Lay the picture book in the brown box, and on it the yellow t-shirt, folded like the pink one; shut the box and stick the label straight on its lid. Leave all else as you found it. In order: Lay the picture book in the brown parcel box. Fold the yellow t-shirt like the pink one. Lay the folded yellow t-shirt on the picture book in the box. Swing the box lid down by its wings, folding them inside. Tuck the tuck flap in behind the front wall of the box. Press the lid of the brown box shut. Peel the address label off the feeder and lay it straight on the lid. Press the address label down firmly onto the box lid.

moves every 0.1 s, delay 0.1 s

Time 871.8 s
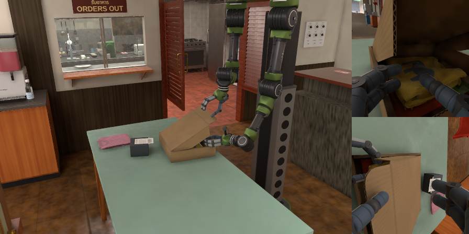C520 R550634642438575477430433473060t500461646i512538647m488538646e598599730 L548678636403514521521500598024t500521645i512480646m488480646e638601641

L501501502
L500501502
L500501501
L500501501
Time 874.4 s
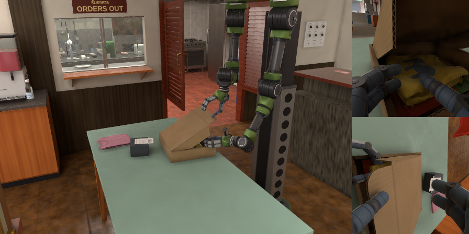C520 R551634641437574478430433475060t500461646i512538647m488538646e599599730 L548679636403514520520501598024t500521645i512480646m488480646e636601639

R504505501
R504505502 Lm500499501
R504506502
R504506502 L501502501
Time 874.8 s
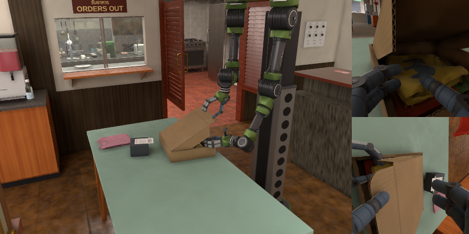C520 R552636641437574478430433476059t500462646i512538647m488538646e599599731 L548679636403514520520501598024t500521645i512480646m488480646e636601639

R504506502
R504506502
R504506502
R504506502t500498500
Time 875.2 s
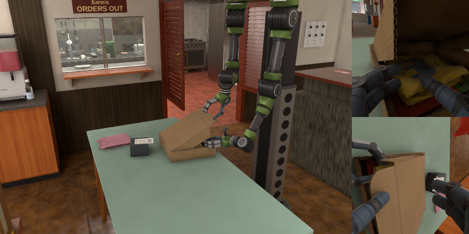C520 R553638642437574478430433476059t500462646i512538647m488538646e599600732 L548680636403514520520501598024t500521645i512480646m488480646e635601639

R504506501 Lm500498501
R504506501
R504505501
R504505502t500498500
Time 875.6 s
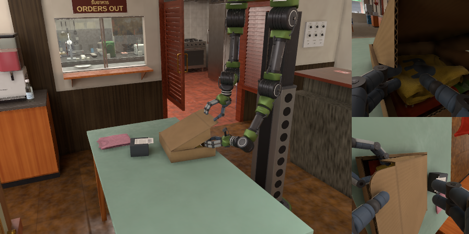C520 R554640642437574478430433476059t500462645i512538647m488538646e600600732 L548680636403514520520501598024t500521645i512480646m488480647e636601639

R504506502t500497500 L501501501501500499500
R504507502501500499500
R503507502
R503507502t500495500
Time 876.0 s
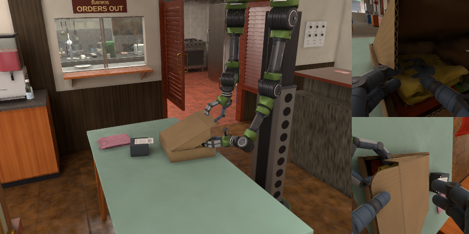C520 R555642642437575478429434475057t500464645i512538647m488538646e600600733 L548680636403514520520501598024t500521645i512480646m488480647e636601639

R503507502
R503508502t500493501
R502508502500500499500t500492501
R502509501t500491501
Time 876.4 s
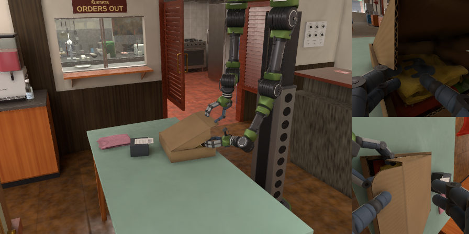C520 R556645642438575478429434475056t500465645i512538647m488538646e600600733 L548680636403514520520501598024t500521645i512480646m488479647e636601639

R501509501t500490501 L500501501m500499500
R501509501t500489501
R501509501t500488501
R501509501t500487501
